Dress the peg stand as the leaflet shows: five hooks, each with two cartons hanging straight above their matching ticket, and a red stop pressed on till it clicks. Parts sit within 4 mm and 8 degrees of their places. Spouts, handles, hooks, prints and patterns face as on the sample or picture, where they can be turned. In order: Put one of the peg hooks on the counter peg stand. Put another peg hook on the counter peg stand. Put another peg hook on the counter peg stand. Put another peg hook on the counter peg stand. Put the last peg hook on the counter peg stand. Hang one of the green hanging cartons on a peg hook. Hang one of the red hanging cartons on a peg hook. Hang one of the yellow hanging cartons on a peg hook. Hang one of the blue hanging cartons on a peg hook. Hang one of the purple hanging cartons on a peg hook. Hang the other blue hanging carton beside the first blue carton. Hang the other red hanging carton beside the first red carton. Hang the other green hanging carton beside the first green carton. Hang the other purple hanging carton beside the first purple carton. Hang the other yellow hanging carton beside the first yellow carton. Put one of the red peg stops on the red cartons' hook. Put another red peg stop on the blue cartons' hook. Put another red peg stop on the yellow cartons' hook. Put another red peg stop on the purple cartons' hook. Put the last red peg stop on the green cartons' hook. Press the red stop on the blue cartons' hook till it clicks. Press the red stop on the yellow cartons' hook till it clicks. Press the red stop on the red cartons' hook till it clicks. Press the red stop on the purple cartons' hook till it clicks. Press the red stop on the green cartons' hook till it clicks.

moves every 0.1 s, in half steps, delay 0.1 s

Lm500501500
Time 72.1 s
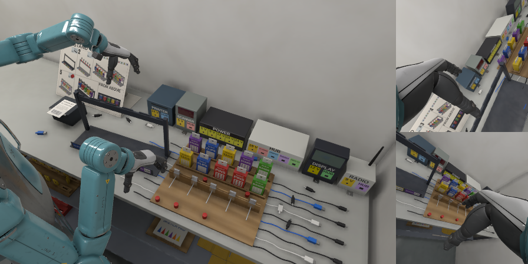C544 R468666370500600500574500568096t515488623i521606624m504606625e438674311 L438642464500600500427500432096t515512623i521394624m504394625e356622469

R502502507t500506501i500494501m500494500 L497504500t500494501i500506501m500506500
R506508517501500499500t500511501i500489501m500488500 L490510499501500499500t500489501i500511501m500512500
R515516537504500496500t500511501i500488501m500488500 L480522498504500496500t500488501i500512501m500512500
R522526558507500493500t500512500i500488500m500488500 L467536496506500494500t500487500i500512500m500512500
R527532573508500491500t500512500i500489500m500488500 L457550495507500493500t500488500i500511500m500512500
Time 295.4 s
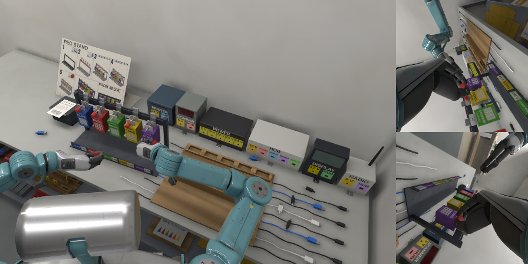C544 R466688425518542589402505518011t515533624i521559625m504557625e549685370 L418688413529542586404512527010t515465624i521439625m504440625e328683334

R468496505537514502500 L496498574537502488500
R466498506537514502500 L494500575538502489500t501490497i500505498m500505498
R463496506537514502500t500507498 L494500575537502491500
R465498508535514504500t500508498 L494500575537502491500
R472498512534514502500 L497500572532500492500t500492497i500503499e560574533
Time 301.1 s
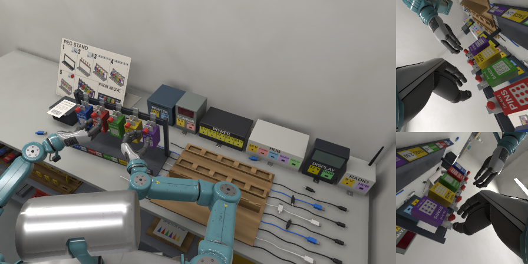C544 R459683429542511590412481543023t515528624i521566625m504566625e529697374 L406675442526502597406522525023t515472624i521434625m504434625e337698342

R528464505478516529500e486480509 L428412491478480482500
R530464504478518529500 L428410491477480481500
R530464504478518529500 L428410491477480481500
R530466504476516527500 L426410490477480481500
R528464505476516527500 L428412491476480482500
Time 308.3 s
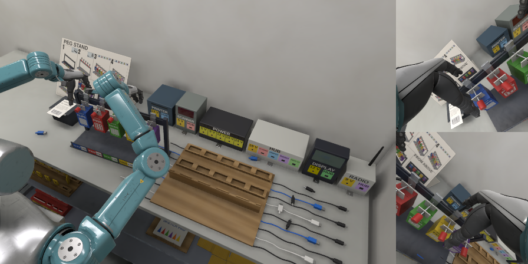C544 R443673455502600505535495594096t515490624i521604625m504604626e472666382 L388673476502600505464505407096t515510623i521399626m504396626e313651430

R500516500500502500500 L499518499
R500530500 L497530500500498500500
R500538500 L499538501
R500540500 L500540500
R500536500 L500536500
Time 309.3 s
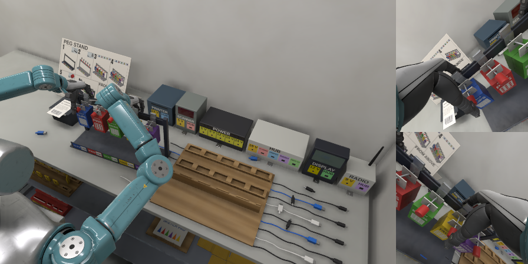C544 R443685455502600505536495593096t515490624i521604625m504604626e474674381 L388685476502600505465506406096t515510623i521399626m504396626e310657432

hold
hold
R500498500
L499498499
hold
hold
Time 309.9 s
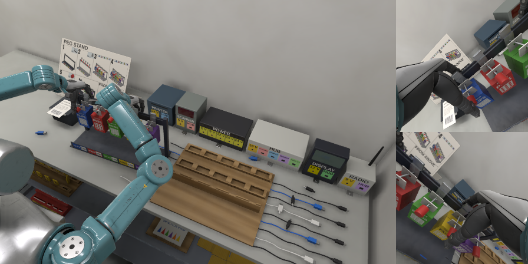C544 R443685455502600505536495593096t515490624i521604625m504604626e474674381 L388685475502600505465506406096t515510623i521399626m504396626e310657431

hold
L500502500t500492501i500502500m500504500
L500504500i500502500
L500506500i500498499m500504499
Lt500501500i500494498m500504499
Lm500505500
Lm500506500
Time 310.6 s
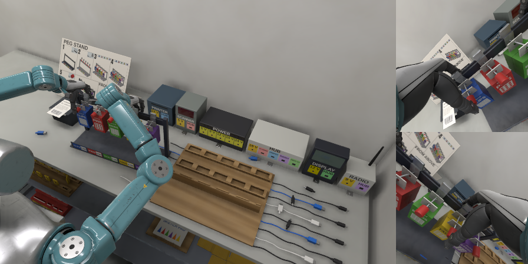C544 R443685455502600505536495593096t515490624i521604625m504604626e474674381 L388685475502600506465506406090t515507624i521400626m504402625e309657432

Lt500499500m500506500
L500502500m500505500
Lm500505500
Lm500505500
Lt500486502i500505501m500503500
Lt501467501i500517503m500509499
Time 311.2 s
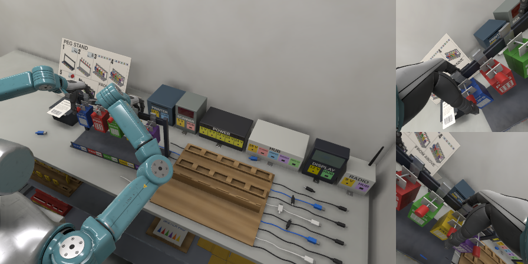C544 R443685455502600505536495593096t515490624i521604625m504604626e474674381 L388685476502600505465506406087t515507624i521399626m504409625e309657432

Lt503448496i500529503m500516498
Lt503443492i499531501m500518497
Lt504443492i499529501
Li499527501
Lm500516498
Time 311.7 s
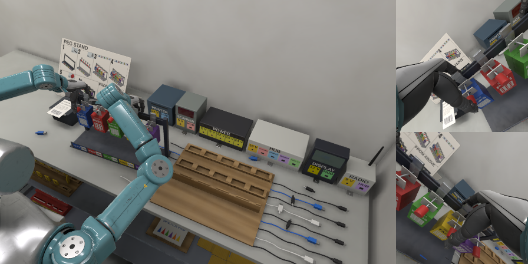C544 R443685455502600505536495593096t515490624i521604625m504604626e474674381 L388685476502600504465505406079t514503625i521406628m504412625e310657432

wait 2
Rt500508501i500495501m500496500
R499502499
R499504499i500495500
R501504499t500500501i500496499m500496499
Ri500497500m500496500
Ri500495500m500495500
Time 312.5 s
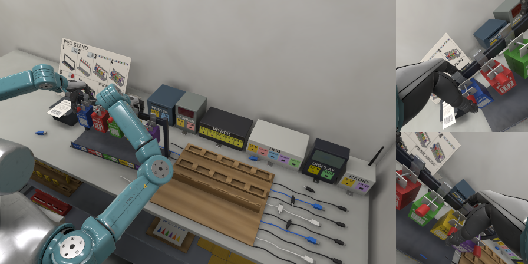C544 R443685455502600505536495593089t515493624i521596625m504599625e474674381 L388685476502600504465505406079t514503625i521406628m504412625e310657432

Rt501500500i500494500m500495500 Li499526501
Ri500496500m500495500
Ri500495500m500495500 Lt505443492
Ri501500500m500495500
Ri500501500m500495500
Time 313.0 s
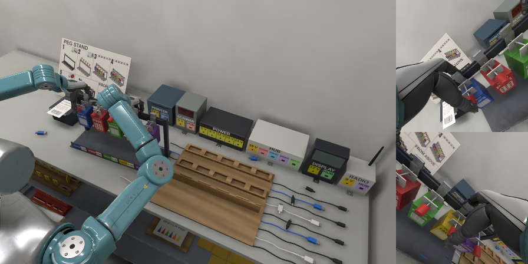C544 R443685455502600505536495593084t515492624i521590625m504591625e475674381 L388685476502600504465505406079t514503625i520406627m504412625e310657432

Rt500502501i500499500m500500499
Rt500516503i499490501m500496500
Rt501535502i499478499m500490499
Rt502553497i499468496m500483498
Rt503555494i499464494m500481497
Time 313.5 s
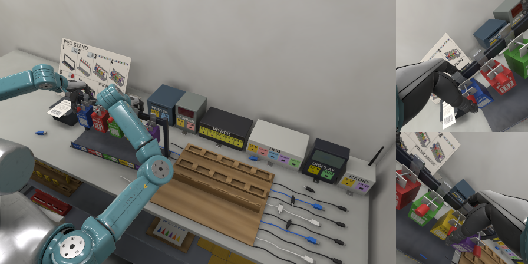C544 R443685455502600505536495593077t515498625i521589626m504590625e474674381 L388685476502600504465505406079t514504625i520406627m504412625e310657432

Rm500480497
hold
Ri500464494
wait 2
R500500503 Li500525501
hold
R501500504m501481497
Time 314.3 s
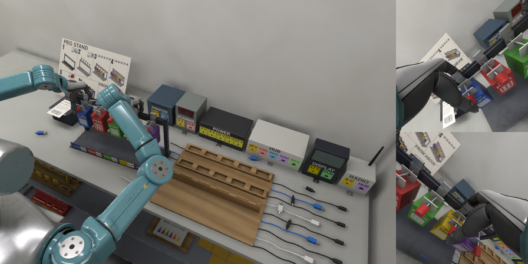C544 R443685455502600504536495593076t515498625i521588626m504589625e474674381 L388685475502600504465505406079t515504625i520406628m504412625e310657432

R502500507 Lt504443492m500515498
R502500507
R502502507i499466494
Rt503555494m500483497
R501502504i499467494
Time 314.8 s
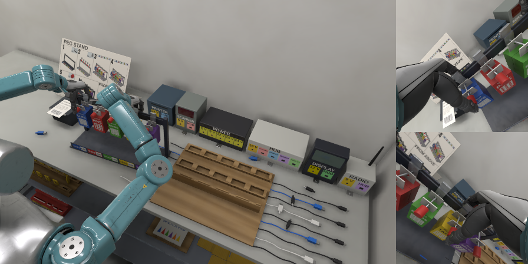C544 R444685456502600504536495593076t515496625i522587626m505588625e474674381 L388685475502600504466505406079t515504625i520406628m504412625e310657432

R501500501
R499500499
R500502497
R499502496
hold
hold
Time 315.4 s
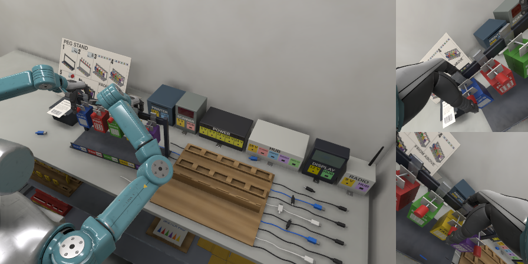C544 R443685455502600505536495593076t515497625i522588626m504588625e474674381 L388685475502600504466505406079t515504625i520407628m504413625e310657432

R500500500 L500500500500500500500i499524501
hold
Rt504554494 Lt503443492
Li500524501
hold
Rt501528501i499482499m500491499 Lt501470501i500512502m500508500
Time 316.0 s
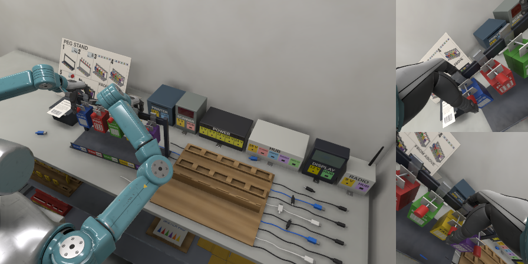C544 R444685455502600504536495593076t515497625i522587626m504588625e474674381 L388685475502600504466504406079t515504625i520407628m504413625e310657432

Rt499500500i500500501m500499500 Lt501500500i499500500m500501500
Rt500499500i500501500m500501500 Lt500501500i500499500m500499500
Rt500499500i500501500m500501500 Lt500501500i500498499m500498499
Rt500499500i500501500m500502500 Lt500500501m500498500
Rt500499500i500502500m500503500 Lt500501500m500497500
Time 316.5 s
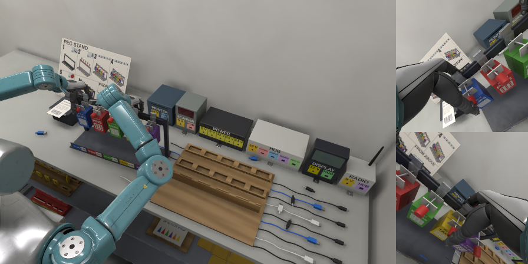C544 R443685455502600505536495593083t515493624i522590626m504591625e474674381 L388685475502600504466505406085t515509624i520406627m504410625e310657432

Rt500496499i500513499m500513500 Lt500503499i500494498m500491500
Rt500495499i500513499m500513500 Li501490497m500486500
Lt500503499i501487496
Lt500501500i501487496
Lt500499501i501493498
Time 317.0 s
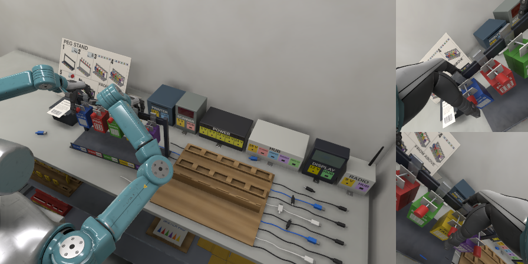C544 R443685455502600505536495593096t515488623i522604625m504604626e474674381 L388685475502600504465505406096t515512623i521397625m504396625e310657432

hold
R500496500t500502501 L500498500
R499492499 L500494500i500501500
R499480499 L501482499503500500500i500502501
R500464497 L501466499
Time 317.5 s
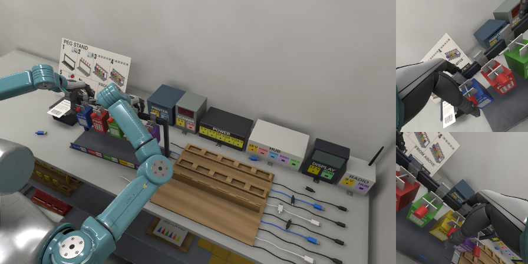C544 R443683455502600505536495593096t515489623i522604625m504604626e474673381 L388683475502600505465505406096t515510624i521395624m504396625e310656431

R507450496 L507450498
R517442494 L517442494
R538448487 L539448485
R566464475 L566464475
R579486473 L577484472e566480495
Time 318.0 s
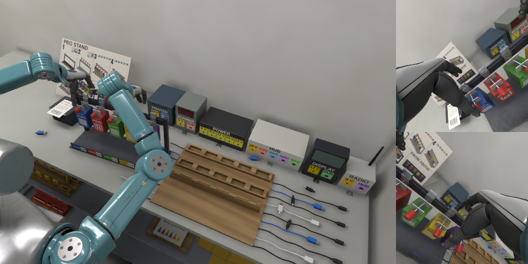C544 R451671452502600505536495593096t515490624i522604625m504604626e477666379 L396671472502600505465506406096t515510624i521395625m504396625e320649430

R570504476 L569504475e557490496
R544512484 L544514484e535498498
R520514491 L520516494e514502500
R506512497 L506510500
L500504500
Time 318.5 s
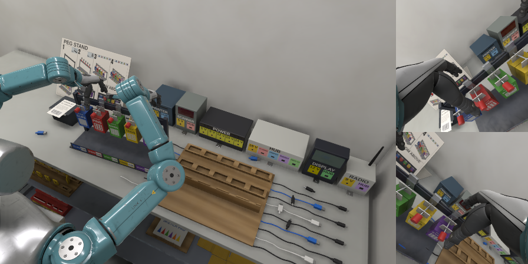C544 R462673448502600505535495593096t515490624i522604625m504604626e484670374 L407673469502600505466506406096t515510624i521395625m504396625e328648430

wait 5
L499500501
hold
hold
hold
R501508501 L500508500
R500518503500498500500 L500518500
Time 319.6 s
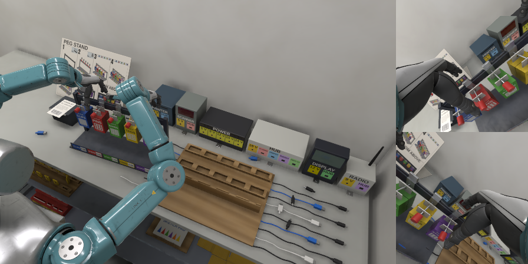C544 R462673448502600505536495593096t515490624i522604625m504604626e484670374 L406673469502600505465506406096t515510624i521395625m504396625e328649430

R500532503 L500532500
R500540503500498500500 L499542499497500500500
R499540501 L500542500
R499536501 L500536500
R500526500 L500524500
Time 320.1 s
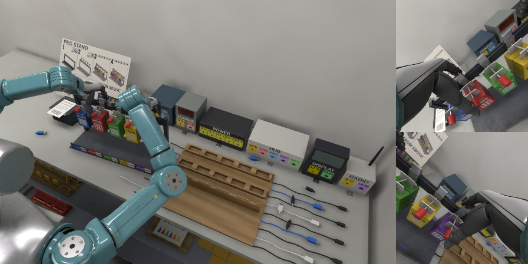C544 R462683449502600505534495594096t515490624i522604625m504604626e485676373 L406683469502600504466505406096t515510624i521395625m504396625e326654432

R500514500 L500516500
R500506500
L500502500
hold
hold
L500502500t500492501i500507501m500505500
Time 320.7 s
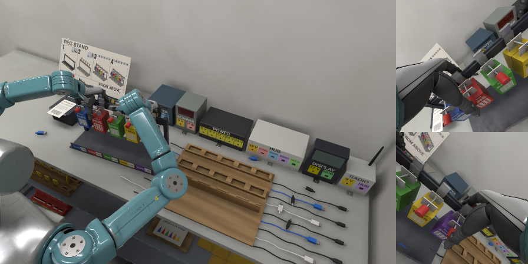C544 R462685449502600505534495594096t515490624i522604625m504604626e486678372 L406685469502600504466505406096t515510624i521395625m504396625e326655432

hold
L500504500t500497501i500506500m500505500
Lt500500501i500504500m500505500
Li500504500m500505500
Lt500499500i500505500m500505500
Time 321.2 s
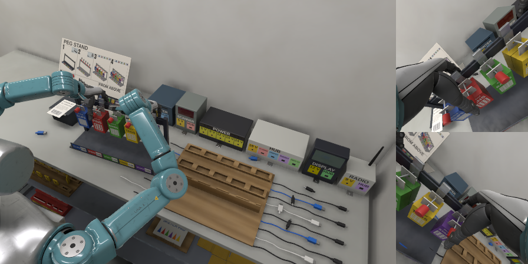C544 R462685449502600505534495594096t515490624i522604625m504604626e486678372 L406686468502600504466505406089t515509624i521405626m504404625e326655432

Lt500499500m500505500
Li500504500m500505500
L500502500i500504500m500505500
Li500505500m500505500
Li500499500m500505500
Lt500485503i500507501m500503500
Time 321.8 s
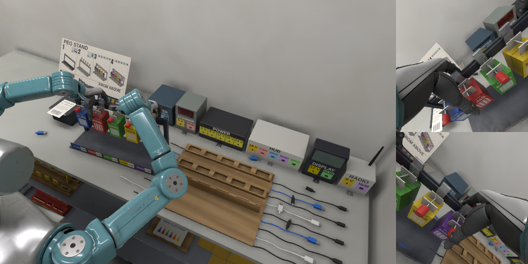C544 R462685449502600505534495594096t515490624i522604625m504604626e486678372 L406686469502600504466505406083t515509624i521411625m504411625e326655432

Lt501466502i499519499m500509499
Lt502447497i499531495m500516497
Lt503444494i499535493m500519496
Lt503445493i499536493m501520496
hold
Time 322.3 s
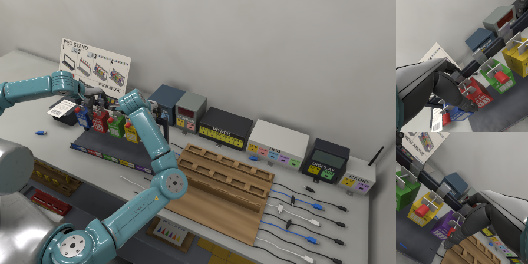C544 R462685449502600505534495594096t515490624i522604625m504604626e486678372 L406686468502600504465504406076t515503625i521412625m504411625e326655432

hold
R500502500t500506501i499496501m500496500
R500504500 Lt503446493
R500506500t500506501i500496500m500496500
Rt500500501i500497500m500495500
Ri500497500
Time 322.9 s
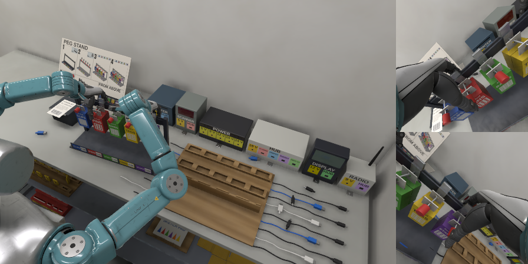C544 R461685448502600505534495594092t515492624i521598626m504599625e486678372 L406686468502600504465504406076t515503625i521412625m504411625e326655432

Ri500496500m500495500
R501502501m500495500
Ri500497499m500495500
Ri500497499m500495500
Ri500496500m500495500
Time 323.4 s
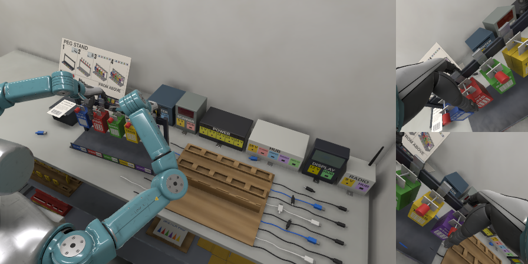C544 R462685449502600505534495594086t515491624i521592625m505592625e486678372 L406686468502600504465504406076t515503625i521412625m504411625e326655432

Ri500494500m500495500
Ri500494500m499500500
Rt500506501i500497500m500499499
Rt500524503i500488500m500493499
Rt501543501i499476498m500486498 Lt503447493
Rt502556496i499465495m500481497
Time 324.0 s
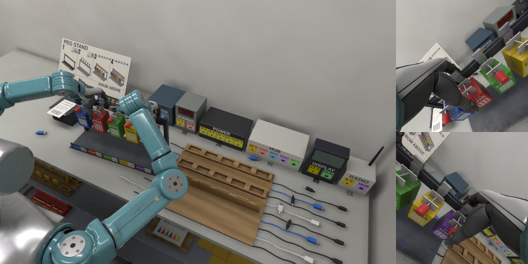C544 R462685449502600505534495594078t515496625i521589625m504589625e486678372 L406686468502600504465505406076t515503625i521412625m504411625e326655432

Ri499465494m500481497
Rt503554493i499463493m501479496 Lm500520497
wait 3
Rt502553493
R500502503
hold
Rm500480497
hold
R501502501
Rt502544497i500471496m501484497 Lt502457497i500529496m500516497
Rt500517502i500489500m500494500 Lt500484502i500511500m500506500
Rt500499500i500501500m500501500 Lt500501500i500499500m500499500
Rt500499500m500501500 Lt500501500
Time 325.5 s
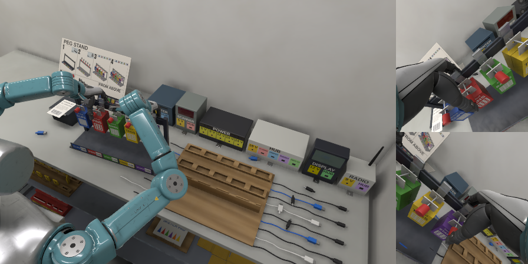C544 R462685449502600505534495594078t515496625i521588625m504589625e486678372 L406686468502600504465505406078t515504625i521411625m504411626e326655432

Rt500499500i500502500m500502500 Lt500501500i500498500m500498500
Ri500502500m500502500 Lt500501500i500498500m500498500
Rt500497499i500506500m500506500 Lt500503500i500494500m500494500
Rt500496499i500514500m500514500 Lt500505499i500489500m500487500
Rt500495499m500512500 Lt500505499i500491500
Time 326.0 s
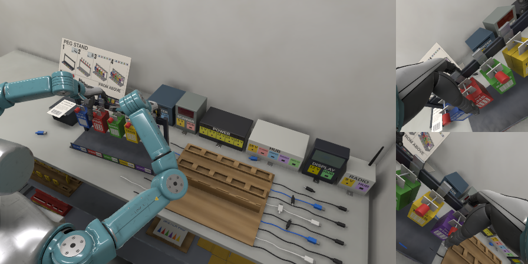C544 R462686449502600505534495594088t515491624i521594625m504594625e486678372 L406686468502600504466505406088t515509624i521405626m504405626e326655432

Rt500497499 Lt500503499i500493499
Rt500499500
Lt500499500
Rt500502501 Lt500498501
hold
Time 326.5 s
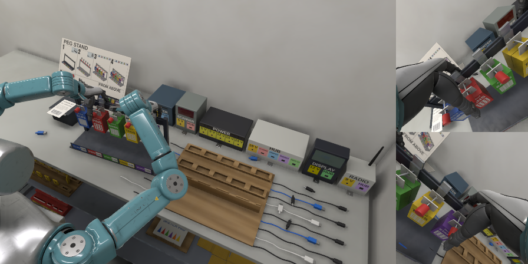C544 R462686449502600505534495594096t515487623i521604624m504604625e486678372 L406686468502600504466505406096t515512623i521395625m504396626e326655432

hold
R500496500 L500494500
R500488500 L500488500
R500472500e499476501 L500472500
R499458499 L500458500
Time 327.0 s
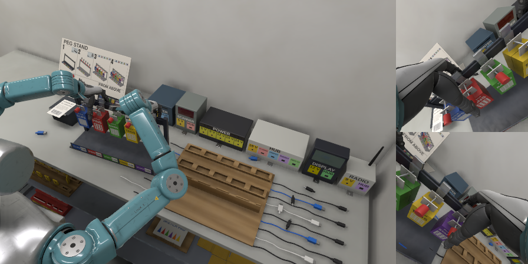C544 R462684449502600505534495594096t515490624i521604624m504604625e486676372 L406684468502600504466505406096t515510624i521395625m504396626e326654432

R500444489 L510446496
R500440477 L524444493
R501446448e521460478 L551454482e553466482
R499458418e544454451 L574472472
R501466398e554452433 L577490472
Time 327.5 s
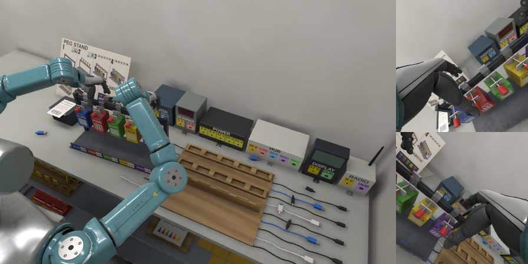C544 R461670441502600505534494594096t515490624i521604624m504604625e490666368 L413672466502600504466504406096t515510624i521395625m504396626e337646428

R500472391e552446420 L563506478
R497474388e549448411 L534514488
R497476388 L513516496
R497478394e531452410 Le501506504
R497480405e521442406
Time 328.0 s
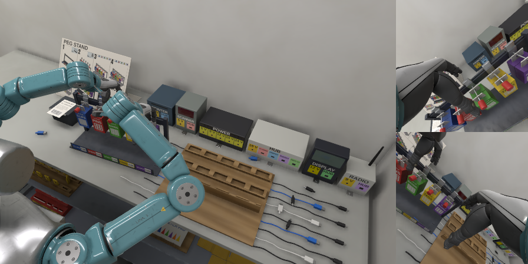C544 R461663412502600506534494594096t515490624i521604624m504604625e501653346 L425673462502600504466505406096t515510624i521395625m504396626e345647426

R499484429e513464432
R501492462
R501496487
L500500500
hold
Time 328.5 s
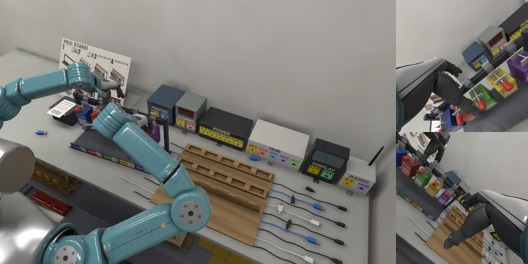C544 R460660400502600505534494594096t515490624i521604624m504604625e503649337 L425673462502600504466505406096t515510624i521395625m504396626e345648426

hold
hold
hold
R499500499
R499498499
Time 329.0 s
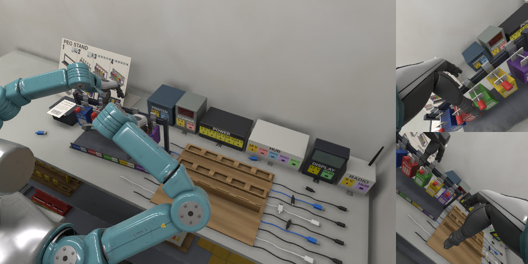C544 R460660399502600505534495594096t515490624i521604624m504604625e503649337 L425673462502600504466505406096t515510624i521395625m504396626e345648426

hold
hold
hold
L500508500
L500516500
L500530500501498501500e493508504
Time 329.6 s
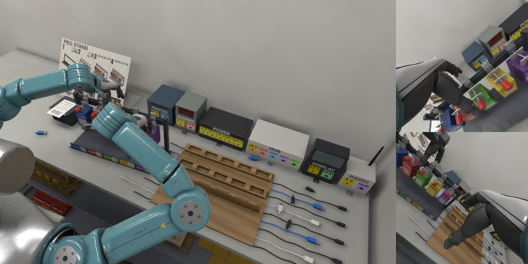C544 R460659399502600505534495594096t515490624i521604624m504604625e503649337 L425675462502600504465505406096t515510624i521395625m504396626e345648426

L500538500e494510506
L500540500
L500536500
L500526500
L500516500
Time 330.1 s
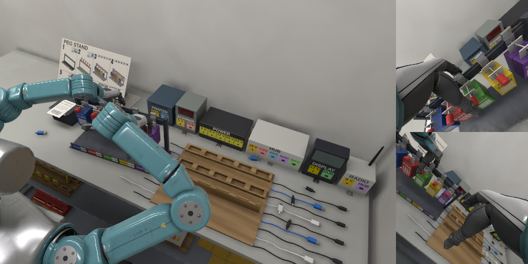C544 R460660399502600505534495594096t515490624i521604624m504604625e503649337 L425684462501600505466505406096t515510624i521395625m504396626e344652428

hold
hold
hold
L500502500t500493501i500505501m501504500
L500504500
L500504500t500495501i500506501m500504500
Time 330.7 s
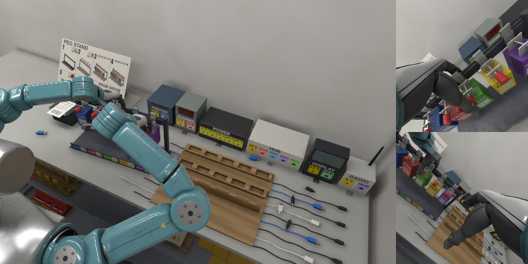C544 R460659399502600505534495594096t515490624i521604624m504604625e503649337 L425685462501600505466505406092t515507624i521400626m504399626e344653428

Lt500501500i500504500m500504500
Lt500501500i500504500m500504500
Lm500505500
L500502500i500503500m500505500
Li500503500m500505500
Li500503500m500505500
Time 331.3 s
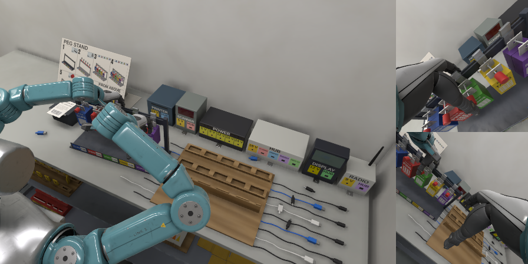C544 R460659399502600505534495594096t515490624i521604624m504604625e503649337 L425686462501600505466505406086t515508624i521406626m504406625e344653428

Li500503500m500505500
Li500503500m500505500
Li500503500m500500499
Li500503500m500499500
Lt500494502i500501500m500502500
Lt500477503i500511500m500508500
Lt501457500i500524498m500514498
